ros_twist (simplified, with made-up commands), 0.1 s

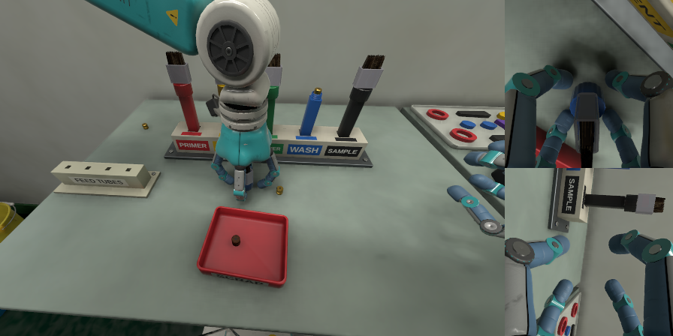R 357 -216 109, 78 56 -27, 56 -46 69, 49, tips 0 -31 123, 32 0 123, 0 32 123, -31 0 123. L 362 76 12, 0 1 -100, 100 7 0, 43, tips 0 28 123, 28 0 123, 0 -28 123, -28 0 123. Base. Head 12 46. Camera 154 17 269, 68 15 -72, 22 -98 0

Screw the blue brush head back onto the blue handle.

right_twist: {linear: {x: 0.000, y: 0.000, z: 0.000}, angular: {x: 0.00, y: 0.00, z: 0.00}}
right_gripper: {position: 0.049}
right_thumb: {thumb_x: 0.000, thumb_y: 0.000, thumb_z: 0.000}
right_index: {index_x: 0.000, index_y: 0.000, index_z: 0.000}
right_middle: {middle_x: 0.000, middle_y: 0.000, middle_z: 0.000}
right_ring: {ring_x: 0.000, ring_y: 0.000, ring_z: 0.000}
left_twist: {linear: {x: 0.000, y: 0.000, z: 0.000}, angular: {x: 0.00, y: 0.00, z: 0.00}}
left_gripper: {position: 0.038}
left_thumb: {thumb_x: 0.000, thumb_y: -0.053, thumb_z: 0.003}
left_index: {index_x: -0.055, index_y: 0.000, index_z: 0.002}
left_middle: {middle_x: 0.000, middle_y: 0.038, middle_z: 0.005}
left_ring: {ring_x: 0.046, ring_y: 0.000, ring_z: 0.001}
cmd_vel: {linear: {x: 0.000, y: 0.000}, angular: {z: 0.00}}
head: {pan: 0.00, tilt: 0.00}
